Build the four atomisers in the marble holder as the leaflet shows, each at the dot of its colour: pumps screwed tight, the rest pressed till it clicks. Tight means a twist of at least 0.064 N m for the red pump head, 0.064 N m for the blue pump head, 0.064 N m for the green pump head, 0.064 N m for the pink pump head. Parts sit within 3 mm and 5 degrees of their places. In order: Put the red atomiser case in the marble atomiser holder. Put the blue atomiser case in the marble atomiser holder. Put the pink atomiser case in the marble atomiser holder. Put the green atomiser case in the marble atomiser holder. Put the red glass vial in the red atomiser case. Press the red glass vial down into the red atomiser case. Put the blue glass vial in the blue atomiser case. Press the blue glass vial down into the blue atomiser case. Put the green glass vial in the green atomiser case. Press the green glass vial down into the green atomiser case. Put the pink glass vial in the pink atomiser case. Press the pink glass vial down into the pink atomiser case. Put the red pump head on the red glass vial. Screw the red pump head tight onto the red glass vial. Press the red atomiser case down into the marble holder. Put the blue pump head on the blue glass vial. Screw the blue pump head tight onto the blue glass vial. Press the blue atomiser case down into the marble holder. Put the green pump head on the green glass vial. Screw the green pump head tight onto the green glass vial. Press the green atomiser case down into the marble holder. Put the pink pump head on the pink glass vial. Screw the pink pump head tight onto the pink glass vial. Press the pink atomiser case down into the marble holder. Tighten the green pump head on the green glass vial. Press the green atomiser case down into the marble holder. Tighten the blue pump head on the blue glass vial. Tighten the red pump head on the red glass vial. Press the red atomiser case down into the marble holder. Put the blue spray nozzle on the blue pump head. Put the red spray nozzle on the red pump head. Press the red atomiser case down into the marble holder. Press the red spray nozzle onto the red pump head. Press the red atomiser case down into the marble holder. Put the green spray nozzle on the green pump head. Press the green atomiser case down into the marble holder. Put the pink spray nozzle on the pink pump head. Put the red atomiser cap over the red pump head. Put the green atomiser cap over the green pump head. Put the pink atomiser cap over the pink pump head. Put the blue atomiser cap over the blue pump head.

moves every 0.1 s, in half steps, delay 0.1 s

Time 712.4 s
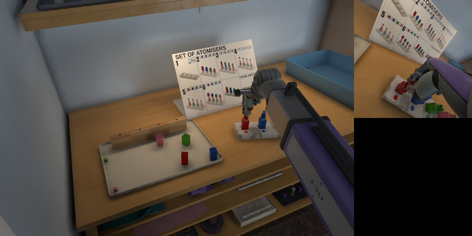C534 R562639457500600500499500600003t515537621i524556621m506555622r492529565l483531557e568592405

R500514500t502511496i499495499m500498500
R500514500t502513495i499494498m500497499
R502500501t502514495i499493498
Ri498493498
hold
Rm500496498
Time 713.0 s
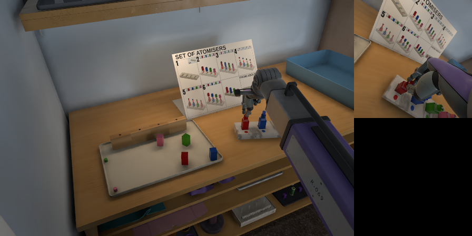C534 R562639457500600500499500600003t515538621i524556622m506556622r492529565l483531557e568592405

R500502500
hold
Rt502512495i499494498m500497499
hold
R501500498t502511496
R500498500
R500496500t502510496m500498499
R500496500t501508498i498496499m500499500
